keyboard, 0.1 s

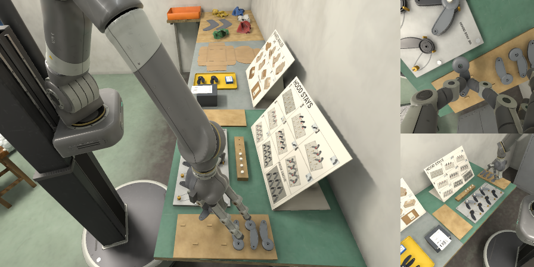R -9 596 311, 3 100 -2, 83 -3 -55, 0, tips 0 -14 176, 30 111 167, 0 10 178, -30 116 165. Base. Camera 1485, -4 68 73, 100 6 0

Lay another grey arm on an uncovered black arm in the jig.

> a13 w15 e7 x1
